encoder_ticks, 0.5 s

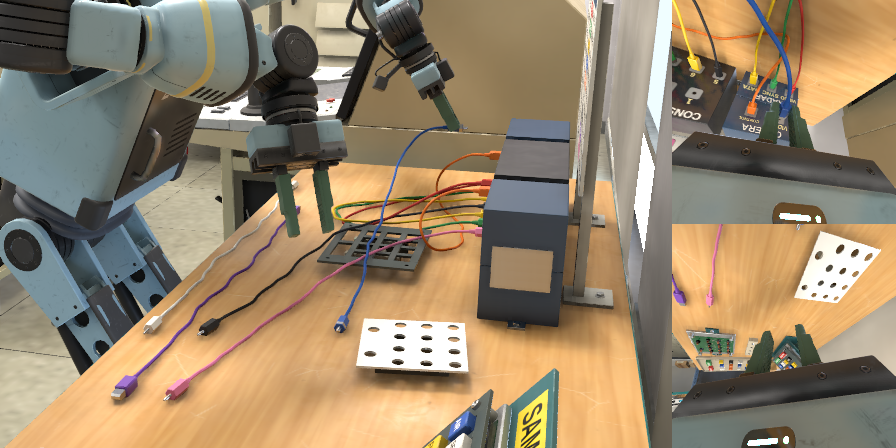R joints 140 71 -123 128 -117 89 -67, 444 -415 177, 29 -40 -87, 82 57 1, 32. L joints 137 53 -124 123 -120 64 -94, 519 271 158, 50 7 -87, -15 99 0, 15. Torso joints 424. Base. Camera 733 -1383 528, -24 91 -33, 97 26 0
3646,2858,649,3508,715,3060,1287,32,3608,2655,633,3445,688,2777,982,15,424,0,0,2048

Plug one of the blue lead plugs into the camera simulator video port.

3657,2856,639,3509,717,3058,1289,32,3523,2653,664,3285,711,2655,771,0,423,0,0,2048
